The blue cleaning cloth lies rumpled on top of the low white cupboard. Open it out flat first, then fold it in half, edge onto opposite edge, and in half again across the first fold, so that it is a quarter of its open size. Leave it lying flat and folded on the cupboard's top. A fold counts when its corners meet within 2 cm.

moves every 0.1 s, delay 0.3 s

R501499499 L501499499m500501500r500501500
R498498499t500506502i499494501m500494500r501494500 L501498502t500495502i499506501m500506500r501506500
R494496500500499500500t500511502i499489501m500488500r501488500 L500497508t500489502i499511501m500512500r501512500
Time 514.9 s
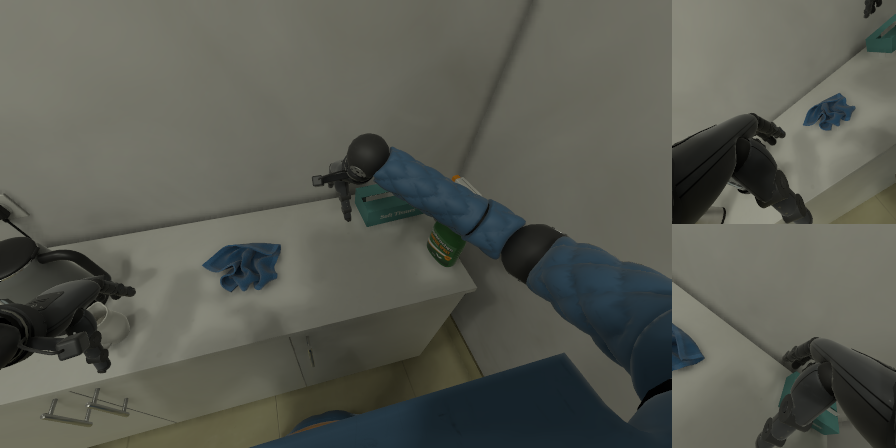C549 R503622371500600500476500597096t517487622i529606624m506607625r482607621e575589306 L411614290500600500524500403096t517513622i529394623m506393625r482393621e401612206

R488494501500497500500t500511501i499489501m500488500r501488500 L500496517i499511501m500512500r501512500
R482492502500496500500t500512500i499488500m500488500r501489500 L500496526500501500500t500489500i499512500m500512500r501512500
R475490503500495500500t500510500i499488500m500488500r501488500 L500494535t500490500i499512500m500512500r501512500
R470488503500494500500t500511500i499489500m500488500r501488500 L500493542500502500500t500490500i499511500m500512500r501512500
R468487503501494500500t500513500i499489500m500488500r501488500 L500492545t500488500i499511500m500512500r501512500
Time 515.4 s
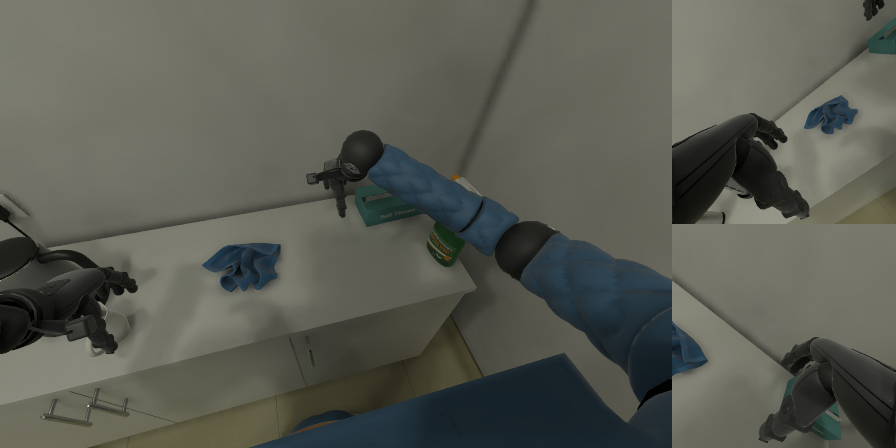C549 R500621372500600500473500596080t517498624i528595625m506595625r483595621e573589307 L411614296500600500524500403081t517502624i528405625m506405625r483405621e400612211

R468487503501494501500t500511500i500495500m500493500r501494500 L500492545501501500500t500489500i500505500m500505500r500505500
R468487503500494501500t500503500i500495500m500495500r500495500 L501492545501501500500t500491500i500505500m500505500r500505500
R469487503500493500500t500502500i500496500m500496500r500496500 L501492545501502500500t500499500m500502500r500503500
R469487503501493500500t500498500i500499500m500499500 L500492545t500490499i499509499m500506499
R469487503501494500500t500507499i500496499m500498499 L500492545501501500500t500498500i500502500m500502500
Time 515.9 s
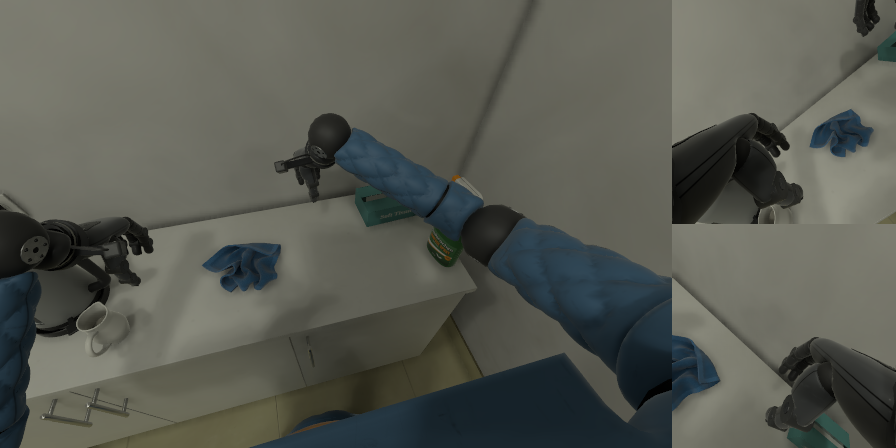C549 R483615374500600500463500593048t517515624i527579625m506579625r484580621e559584311 L411610320500600499521499402050t517486624i527421625m506420625r484420621e400609234

R468487503500494500500t500502500i500499500m500499500 L501492545t500490498i500506499m500504499
R468487503500494501500t500505500i500496500m500498500 L500492545501501500500t500503500i500497500m500499500
R471488503500494501500t500499500i500501500m500500501 L500493541501502501500t500503500i500498500
R475489502501495500500e476478501 L501494536
R482491501501496500500t500499500e482479502 L501495527
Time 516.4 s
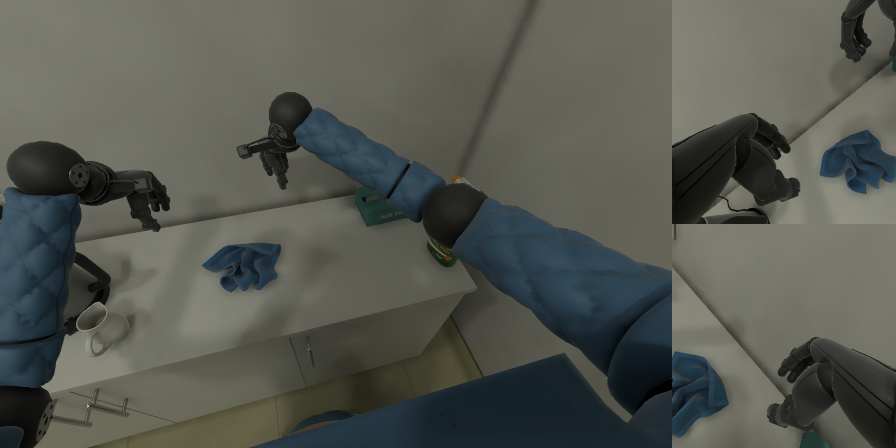C549 R464609376501600500451501587042t517518624i526575625m506576624r485576621e543576313 L411607346501600499519499402035t517478623i526427624m506425624r485423621e404600255

R489493501e487484501 L501496518
R494495500500499501500 L501497509501501500500
hold
hold
hold
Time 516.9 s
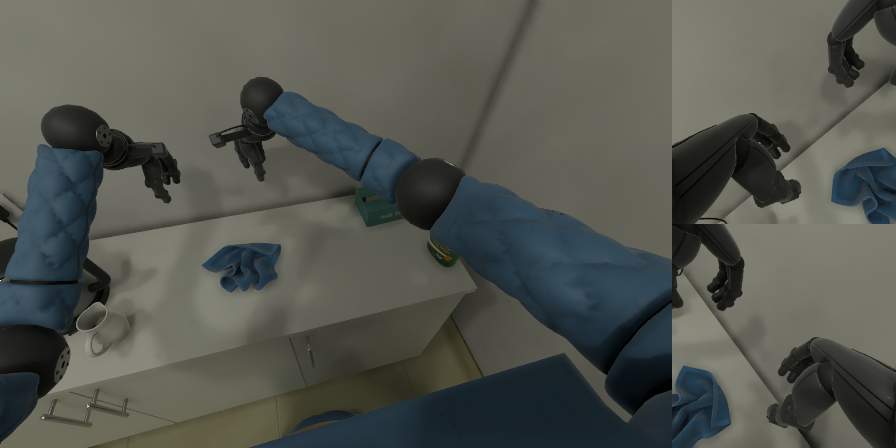C549 R454605378500600500445500584043t517517624i526576624m506576625r485576621e532566314 L410605361500600499517499402042t517482623i526424624m506424624r485423621e408590268

hold
hold
hold
R503497498 L501497499
hold
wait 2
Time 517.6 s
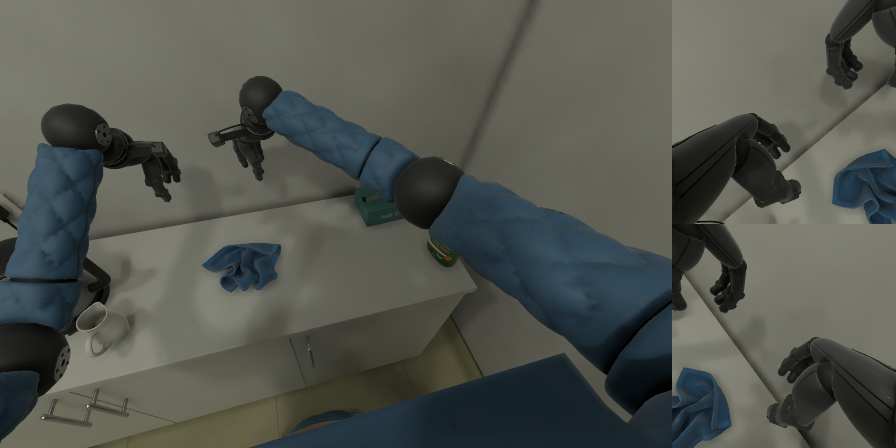C549 R453605378500600500445500583043t517518624i526576624m506576625r485576621e531565314 L410605362500600500516500401042t517482623i526424624m506424624r485423621e408590268

R501500498 L501500498
R501504498e496506499 L501504498e502505501
R501509499e495514499 L501509499e502511502
R501514499e496520499 L502514500e501516503
R501517499e496524500 L501517500e501520503
R501521499e497526500 L501521499e501523502
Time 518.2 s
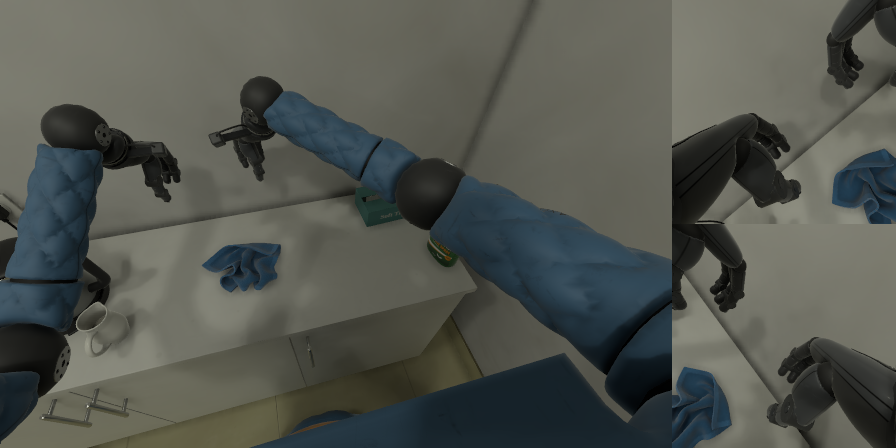C549 R453605377500600500445500583043t517518624i526576624m506576625r485576621e532566314 L410605362500600500516500401042t517482623i526424624m506424624r485423621e408590268

R501525499e497528500 L501525499e501524501
R501523499e497526501 L501522499e500523502
R502520498e498525502 L501519499e500522503
R502517499500500500500e498523502 L500518499e499521503
R502519499e497523502 L501519499e499521503
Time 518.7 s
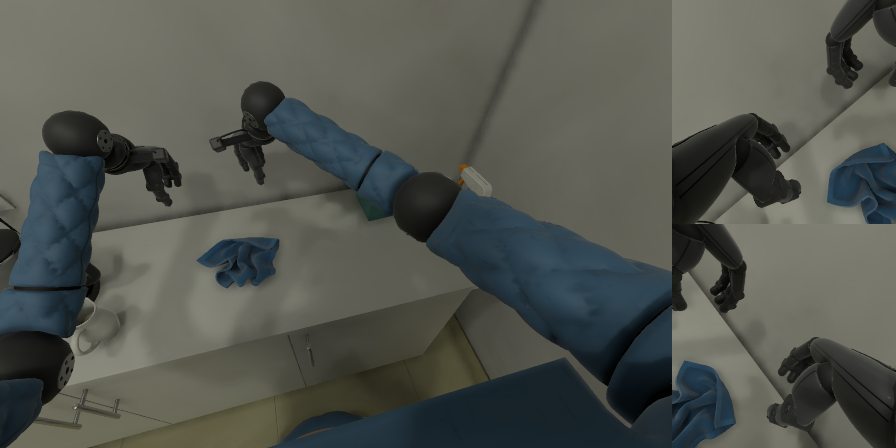C549 R454606375500600500445500583043t517518624i526576624m506576625r485576621e531570311 L411606360500600500516500401042t517482623i526424624m506424624r485423621e409592266

R501518499e497523502 L501518499e499521504
R501518499e498524503 L501518499e500522504
R501518499e498524503 L501517499e499522504
R501520499e498524503 L501519499e499522504
R501518499e498524503 L500518499e499521504
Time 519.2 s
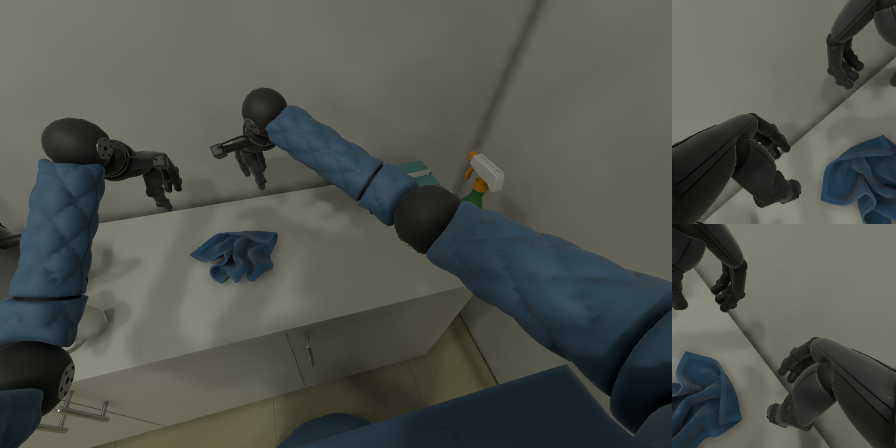C549 R455607372500600500445500583043t517518624i526576624m506576625r485576621e532574309 L412607357500600500516500401042t517482623i526424624m506424624r485423621e409594264

R501518499e498524503 L500518499e499522504
R501518498e498524504 L501517499e499522505
R501519498e498525504 L501518499e499522505
R501519499e498525503 L501519499e499523504
R501519499e498525503 L501519499e499522504
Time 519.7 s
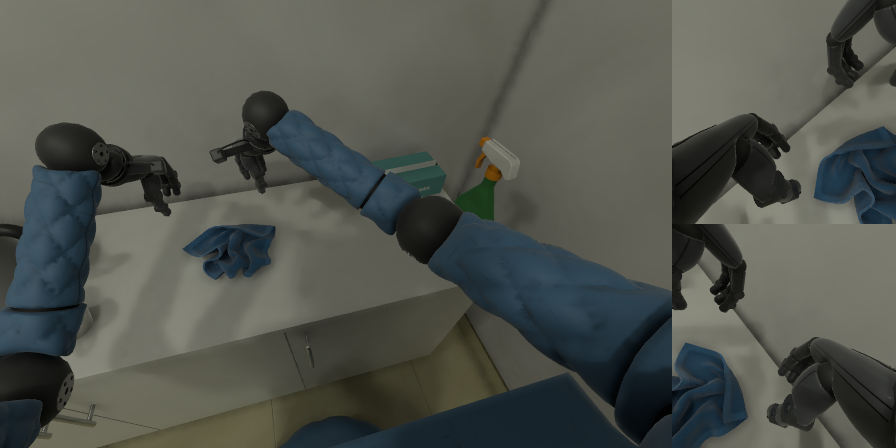C550 R455607369500600500445500583043t517518624i526576624m506576625r485576621e533577307 L412607353500600500516500401042t517482623i526424624m506424624r485423621e409596262

R501517499e498524504 L501517499e499522505
R501517499e497525503 L501518499e499522505
R501517499e497525503 L501517499e499522505
R501517498e497525503 L501517499e498522505
R501516499e497525504 L501516499e498522505
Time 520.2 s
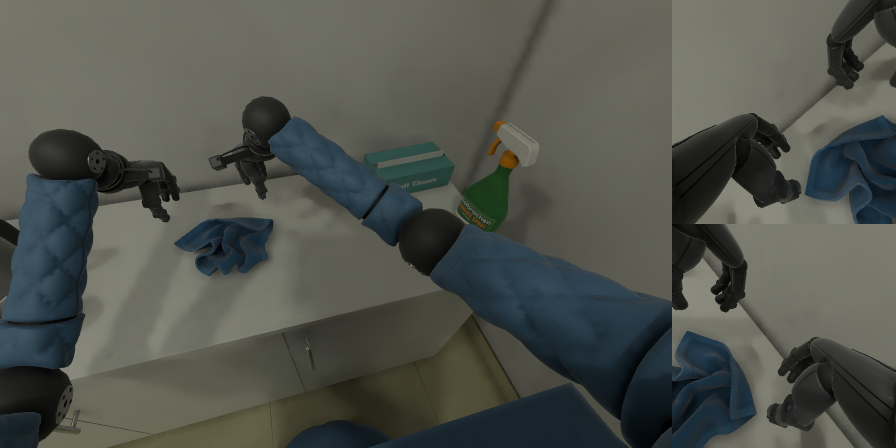C550 R456607365500600500445500583043t517518624i526576624m506576625r485576621e534581305 L414607349500600500516500401042t517482623i526424624m506424624r485423621e409598259

R501513499e496524504 L501513498e498522507
R501508499e496520503 L501508499e499517507
R501503499e496511501 L501503499e499508504
R501499498 L501498499
L501498498
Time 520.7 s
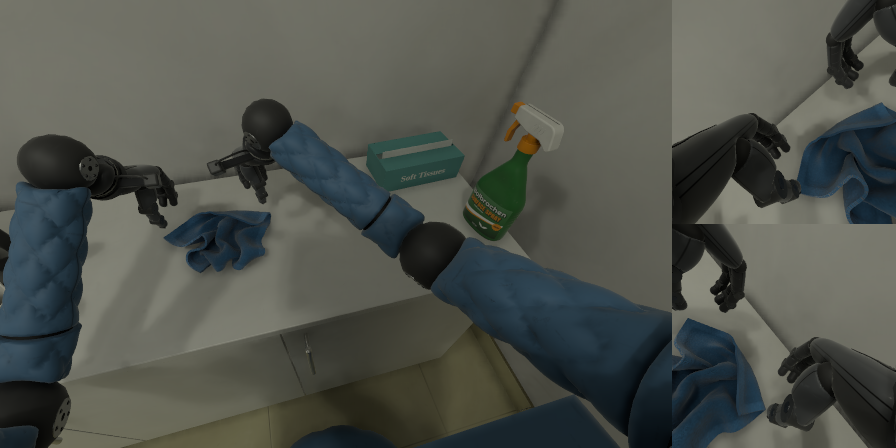C550 R458605360500600500445500583043t517518624i526576624m506576625r485576621e534585302 L415605344500600500516500401042t517482623i526424624m506424624r485423621e409600256

hold
hold
hold
R499502499 L501503500
R497506500e501498502 L501507500
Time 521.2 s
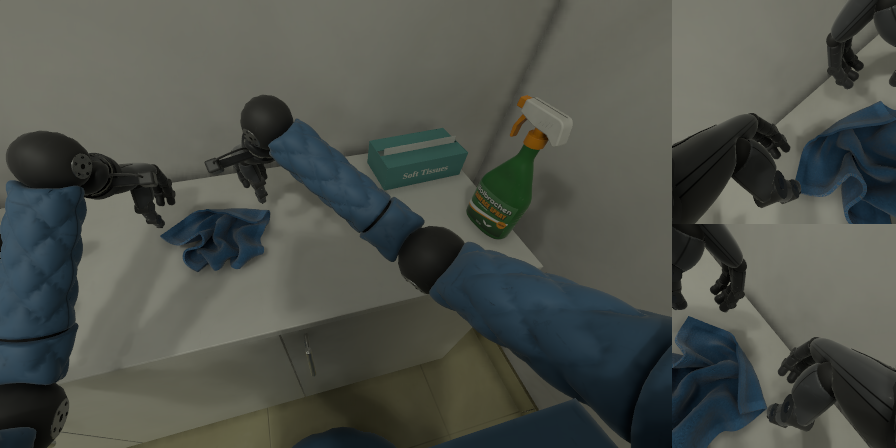C550 R458603358500600500445500583043t517518624i526576624m506576625r485576621e534584300 L415603342500600500516500401042t517482623i526424624m506424624r485423621e409598255

R496510500e503496504 L500510500501499499500
R496512501501500500500e504495505 L500512500
R496511500e503495504 L501511499500500500500
R497509500e501497502 L501509499
L501505499
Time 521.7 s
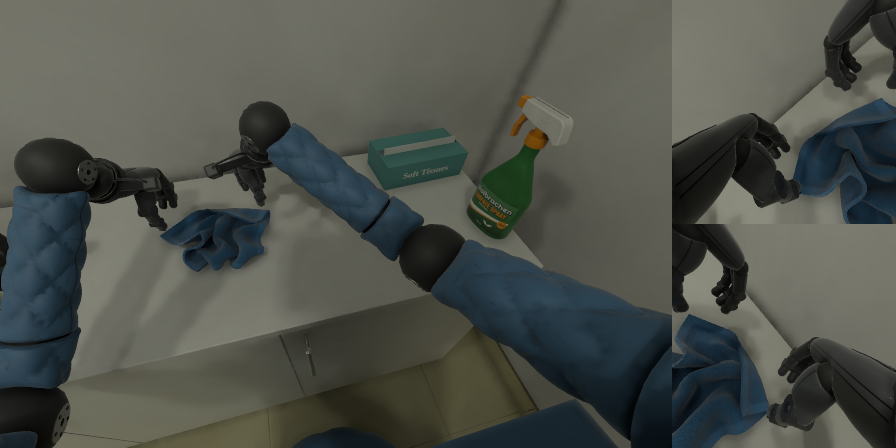C550 R457606358500600500445500583043t517518624i526576624m506576625r485576621e534583301 L415606343500600500517500401042t517482623i526424624m506424624r485423621e410600254

hold
R501499499
hold
hold
hold
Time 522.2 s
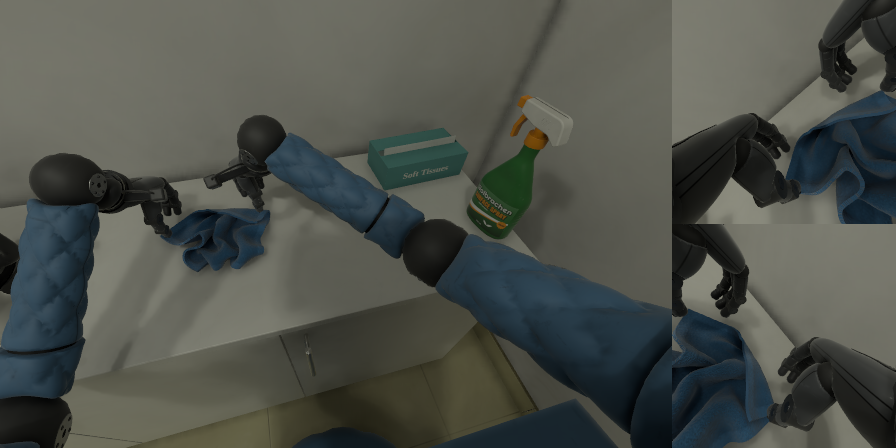C550 R455610359500600500445500583043t517518624i526576624m506576625r485576621e535582302 L415611343500600500517500401042t517482623i526424624m506424624r485423621e410601252

R501504499 L500504500
R501509499e502499501 L500509500
R501512499e505497504 L501513499
R501512500e505496505 L501512499
R501511499e504497504 L501510499
R501506499e502497503 L501506499
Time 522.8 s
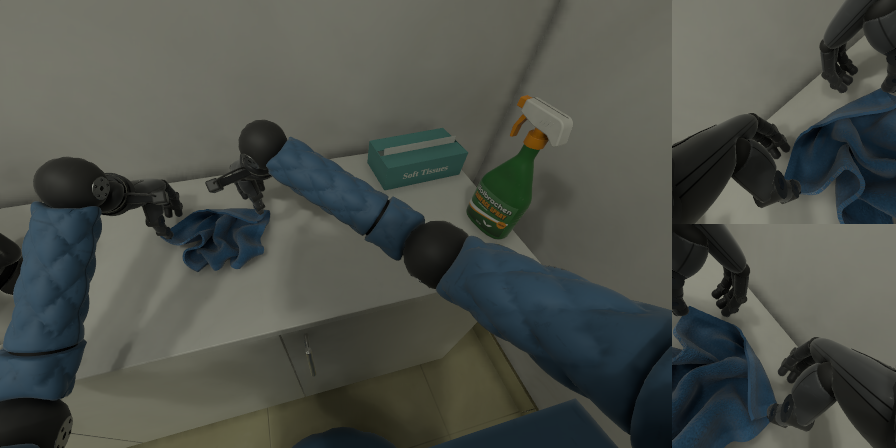C550 R455613359500600500445500583043t517518624i526576624m506576625r485576621e536583302 L415613343501600500517500401042t517482623i526424624m506424624r485423621e410602251

L501503499
hold
hold
hold
hold
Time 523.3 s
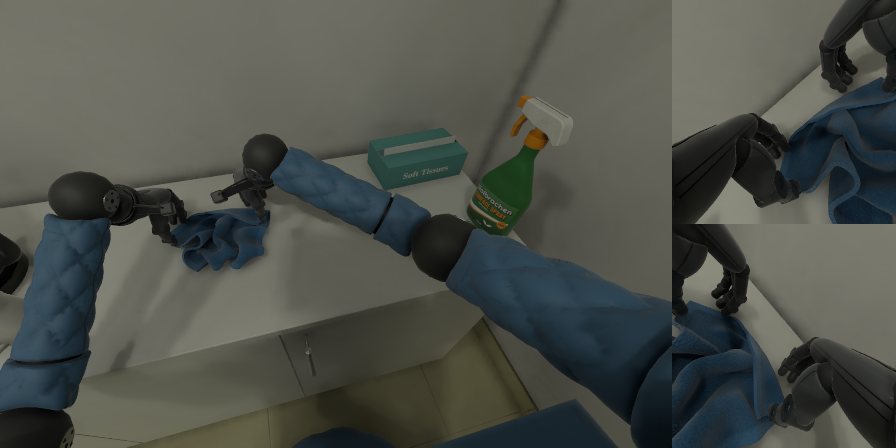C550 R455618359500600500445500583043t517518624i526576624m506576625r485576621e539582304 L415618343500600500517500401042t517482623i526424624m506424624r485423621e411604249

R501500499 L501499499
R500501499 L501500499
R500502499
R501501499 L501500499
hold
R502500500
hold
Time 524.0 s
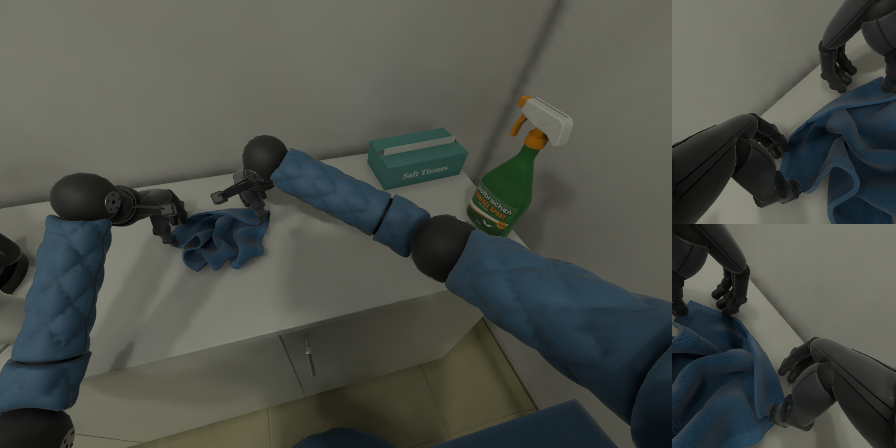C550 R455619359500600500445500583043t517518624i526576624m506576625r485576621e538582304 L415619343500600500517500401042t517482623i526424624m506424624r485423621e411604249

R501500499
Rt499500500
L500500500
R501501499
L501500499
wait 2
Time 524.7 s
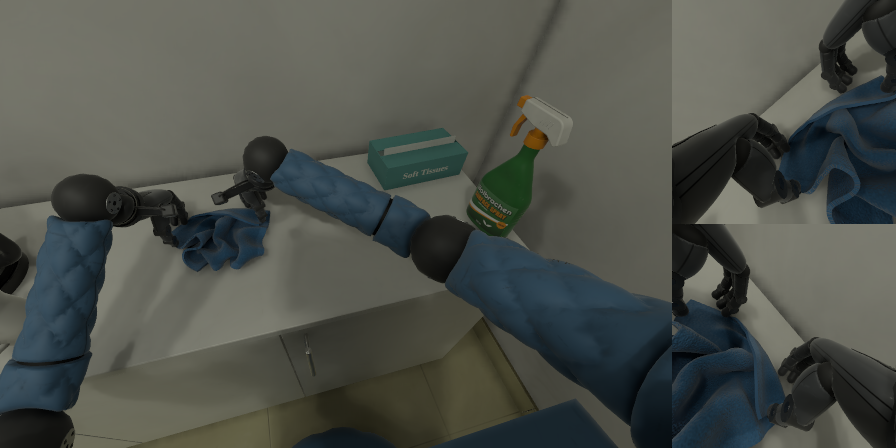C550 R455619359500600500445500583042t517518624i526576624m506576625r485576621e538582304 L415619343500600500517500401042t517482623i526424624m506424624r485423621e411604249

R502501500t500499500
Rt500504500i500496500m500495499r500495500 L501500499t500496500i500504500m500504500r500505500
Rt500505500m500494499 Lt500495500
Ri500496500r500495500 Li500504500m500504500r500505500
R501502499t500505500i500496500m500496500r500497500 L500501499t500496500i500504500m500504500r500504500
Rt500501500i500500501m500500501r500497500 Lt500498500i500501500m500500501r500504500
Rt501509498i500496499m500498499r500496500 Lt501490498i500505499m500502500r500504500
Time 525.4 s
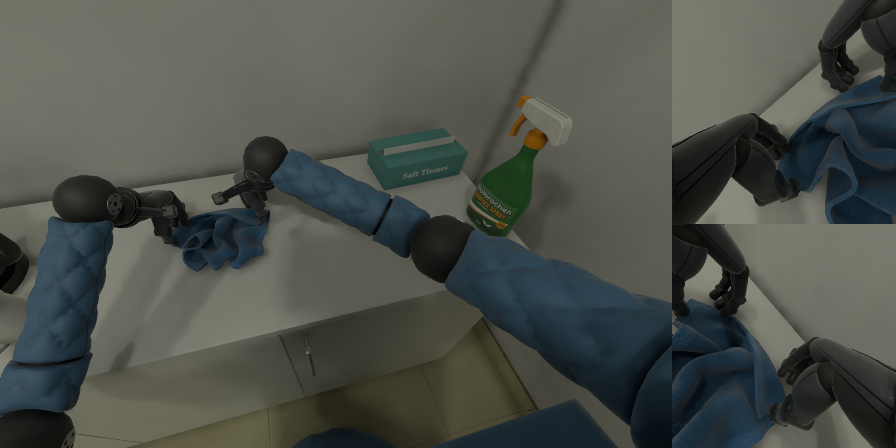C549 R455619359500600500445500583036t517520624i526573624m506572624r485572621e538582304 L415620343500600500517500401036t517479623i526427624m506427624r485427621e411604249

Rt502518496i499491498m500495499r500496500 Lt501482496i499510498m500504499r500504500
Rt502521495i499489497m500494498 Lt502480495i499511498m500506498
Rt502516496i499491498m500495499r500497500 Lt501485496i499509498m500506498r500503500
R501501499t501510497i500494499m500495499r500496500 L501500499t501491497i499506498m500505499r500504500
Rt500506499i500495500m500496500r500496500 L501500499i500505499m500504500r500504500
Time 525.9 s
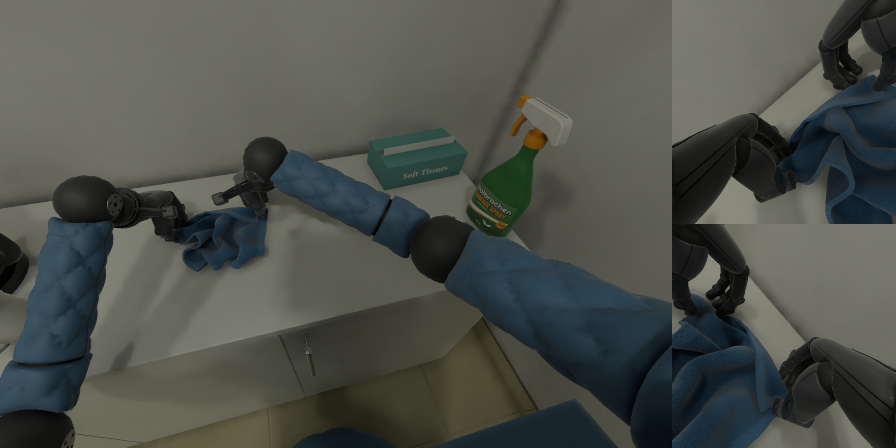C549 R455620359500600500445500583019t517531621i525566623m506567624r486567621e538582304 L415620343501600500517500401017t518467621i525435623m506431624r486433621e411604249

Rt500506499m500496500r500496500 Lt500494498i500506499m500504500
R501501500t500507499i500494499m500496500r500497500 Lr500503500
Rt501508498i499493498m500495499r500496500 L501501499t500493498i499507499m500503500
Rt500506498r500496500 Lt500492497i499507498m500504499r500503500
Rt500504499i500494499 Lt500492498
Rt500508497i499492498m500495499r500498500 Lt501491497i499508498m500504499r500502500
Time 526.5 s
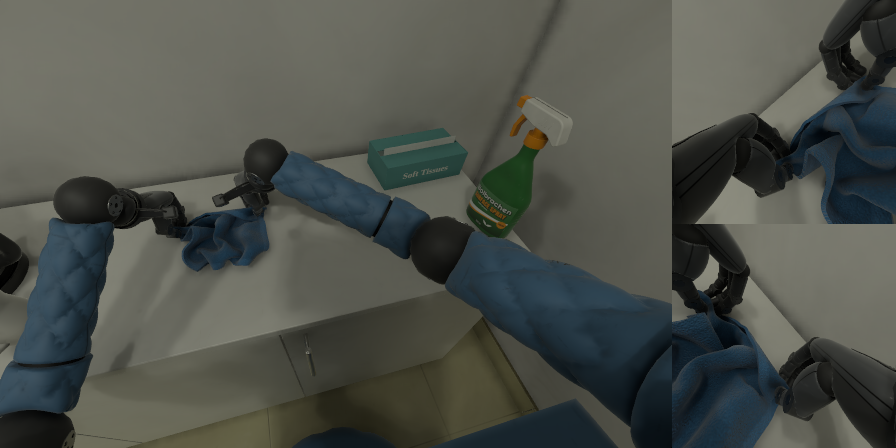C549 R455620359500600500445500583003t518541620i525560623m506561623r486561621e538582303 L415620343500600500517500401004t518459620i525440623m506438623r486438621e411604249

R501502499t501509497
Rt501510497i499491497m500495499r500498500 Lt501490497i499509498m500504499r500501500
Rt501511496m500495498 Lm500504499r500502500
Ri499490497m500494498 Li499509497
Lt501489496i499510497m500505499r500502500
Rt501511496r500499500 Lt501488496
R502501499t501512496 L501500499m500505498
R502498498m500494498 L501497498i499511496m500505498r500501500
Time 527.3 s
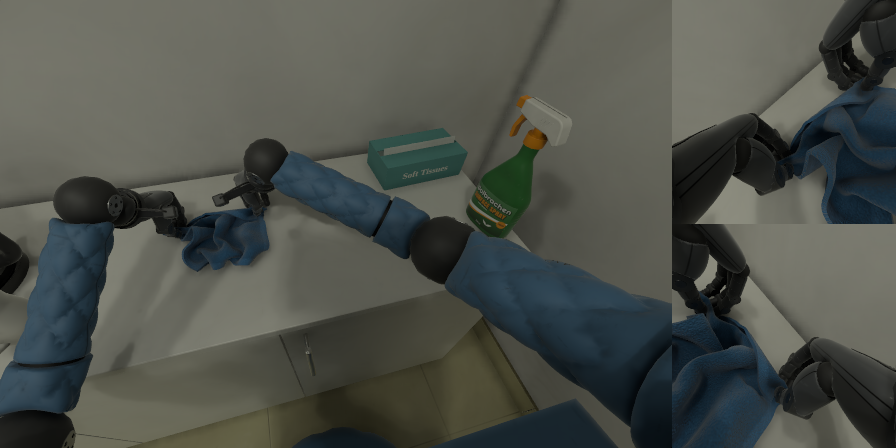C549 R455620359500600501445499583002t518541621i525560624m506559624r487555621e538582304 L415620343500600501517501401003t518459621i525440624m506439624r487443621e411604249

R502492497i499489496r500499500 L501492498t501487495m500506498
R503484496t501513495m500493497 L502483496r500501500
R504475493r500499500 L503474494r500501500
R507468488500501500500m500493497 L505468490500501500500i499512496
R510465484i499488496 L507464486
R512462480500502500500 L509462482500501500500
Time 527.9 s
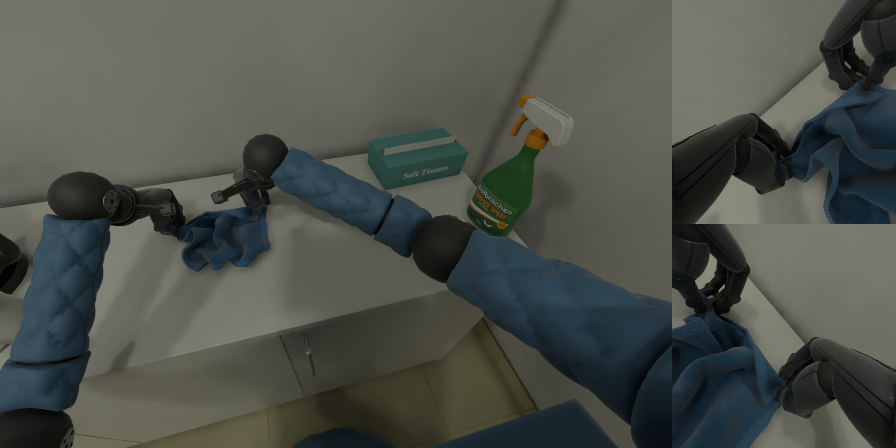C550 R456617358500600500445500583001t518541621i525560624m506559625r487554621e539582304 L416617342501600500517500401002t518459621i525440624m506440624r487445621e411604249

R513461477500503500500 L511461479500502500500t501486495r500501500
R514460476e507490507 L511460478m500506498
R515461475499502500500e511482512 L512462477500501500500
R516464473499503500500r500499500e515475516 L513464476500502500500
R518468470500503500500e518470516 L514467474499502500500i499513495e472478505
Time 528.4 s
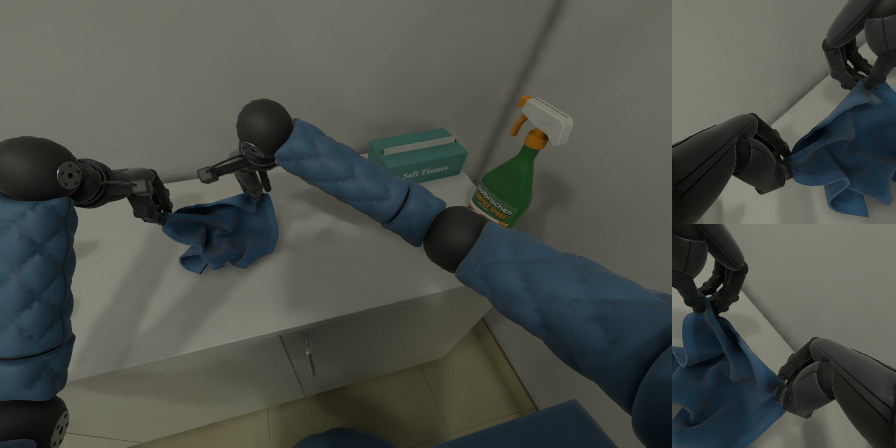C550 R461598349500600501448499585001t518541621i525559625m506559625r487553621e543580306 L419598334501600501515501401002t518459621i525440625m506441624r487446621e409600253

R520472467500503499500e520468515 L515470471499502500500t501486494e447463497
R520475464499504499500e519466514 L515475467499502500500e446458494
R522477462499504500500e518465512 L517478466499503499500e457460494
R522479463499504500500e516464509 L517480467e467462496
R520482467499504500500e512466507 L516482470500502499500e475466497
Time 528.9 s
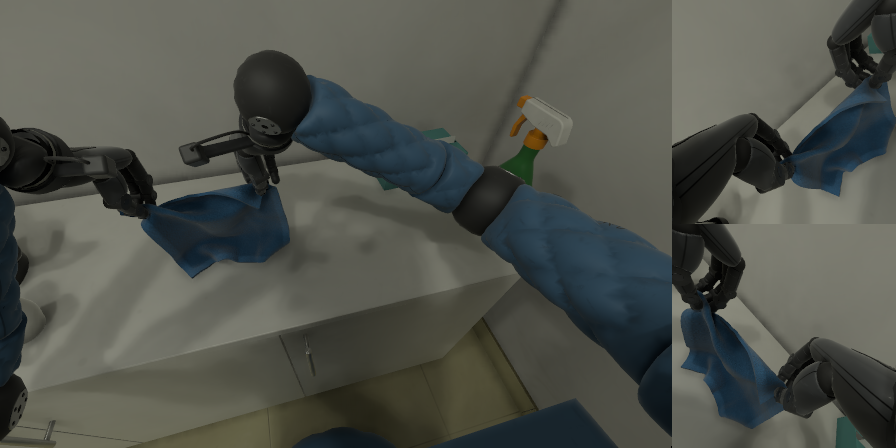C550 R470580334500600501452499588001t518541621i525559625m506559625r487553621e552567314 L426579320500600501512501401002t518459622i525440625m506441625r487446621e398590256

R517485473499503499500e509470504 L513485475e483472499
R512489481499502499500e506478502 L509489482499501499500e490480500
R507493488e504487501 L506492489499501500500e494487500
R504496494 L503496495
hold
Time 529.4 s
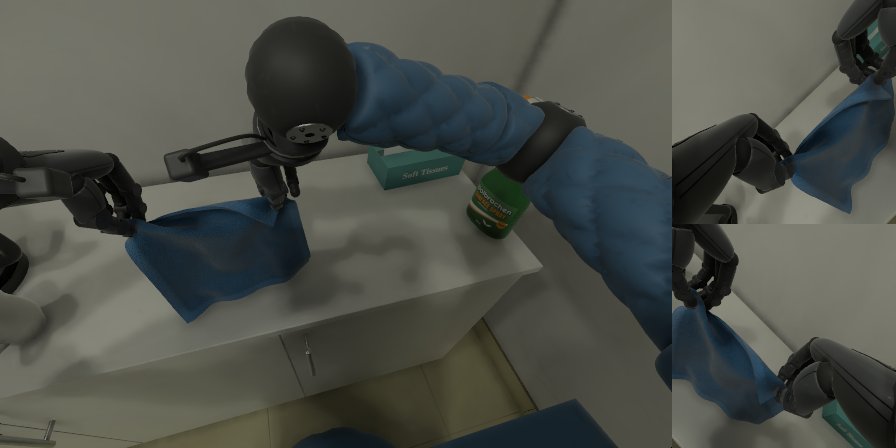C549 R479570317499600501458499591001t518541621i525559625m506559625r487552621e560548319 L434570305500600501508501400002t519459622i525440625m506441625r487446621e381570255

hold
hold
hold
hold
hold
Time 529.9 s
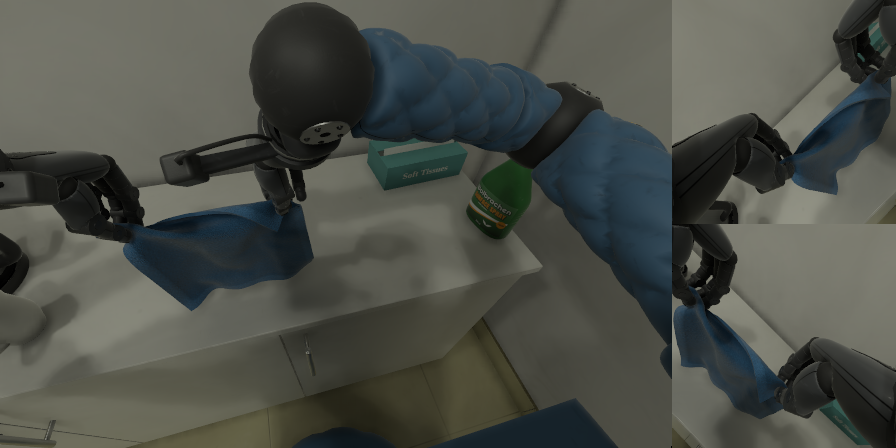C550 R482568313500600500459500591001t518541621i525559625m506559625r487552621e561545319 L436568301500600500507500400002t519459622i525440625m506441625r487446621e380567255

hold
hold
hold
hold
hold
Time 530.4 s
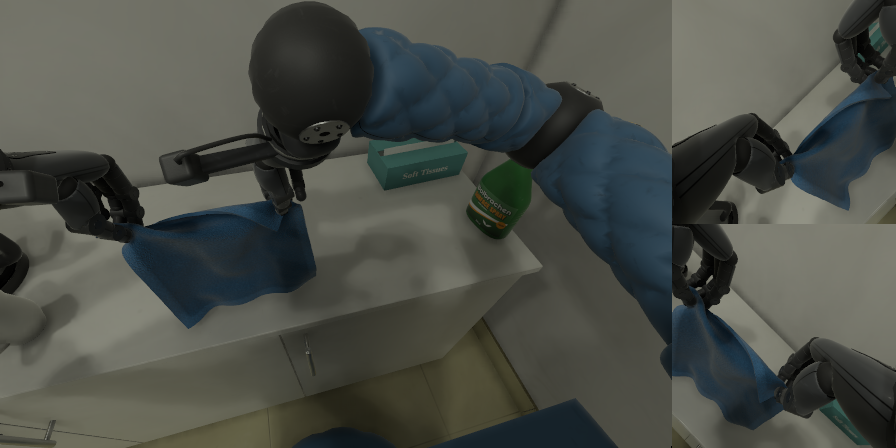C550 R482568313500600500459500591001t518541621i525559625m506559625r487552621e561545319 L436568301500600500507500400002t519459622i525440625m506441625r487446621e380567255

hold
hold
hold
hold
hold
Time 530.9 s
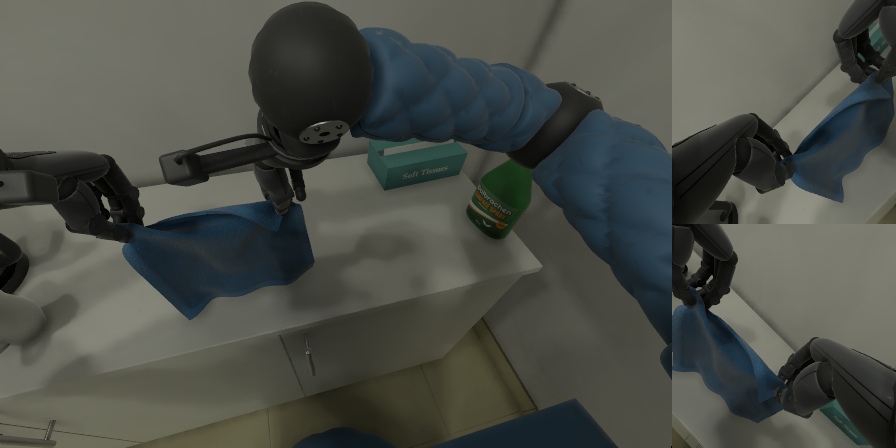C550 R482568313500600500459500591001t518541621i525559625m506559625r487552621e561545319 L436568301500600500507500400002t519459622i525440625m506441625r487446621e380567255

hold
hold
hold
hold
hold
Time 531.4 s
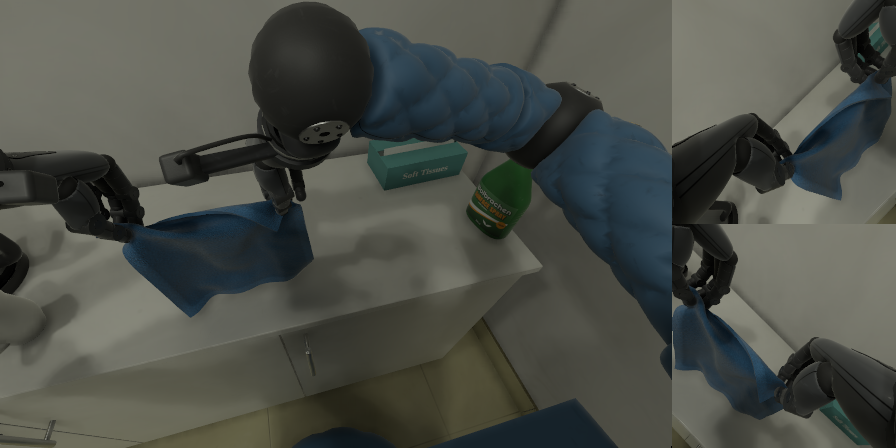C550 R482568313500600500459500591001t518541621i525559625m506559625r487552621e561545319 L436568301500600500507500400002t519459622i525440625m506441625r487446621e380567255

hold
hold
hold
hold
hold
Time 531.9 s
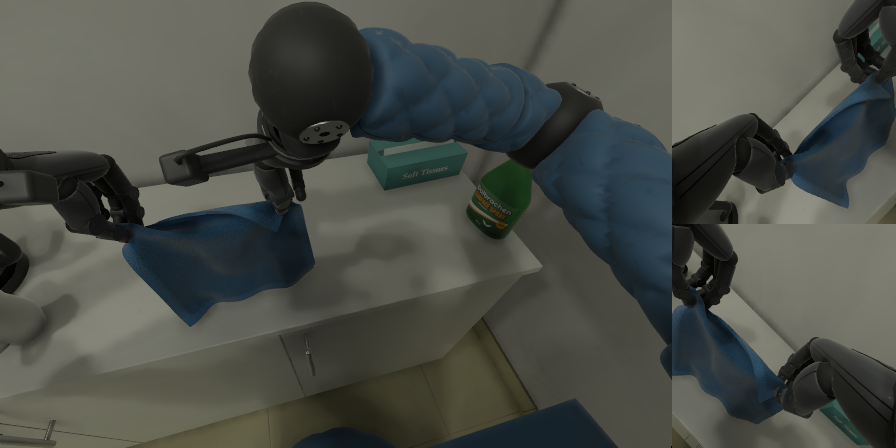C550 R482568313500600500459500591001t518541621i525559625m506559625r487552621e561545319 L436568301500600500507500400002t519459622i525440625m506441625r487446621e380567255

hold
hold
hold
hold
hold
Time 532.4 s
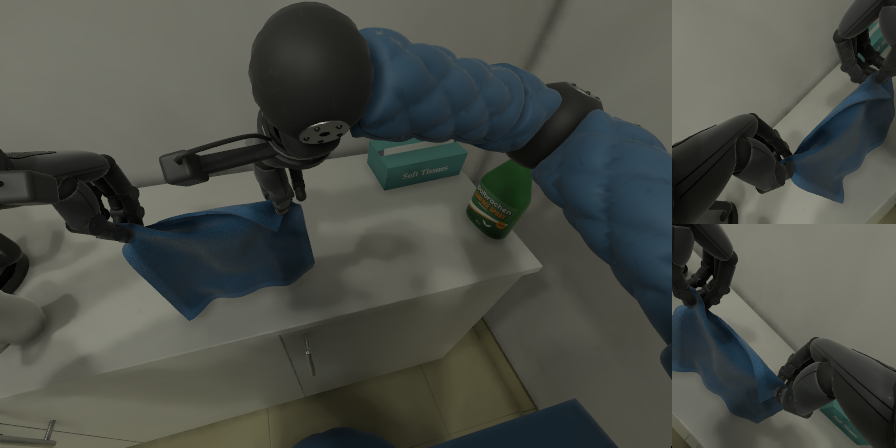C550 R482568313500600500459500591001t518541621i525559625m506559625r487552621e561545319 L436568301500600500507500400002t519459622i525440625m506441625r487446621e380567255

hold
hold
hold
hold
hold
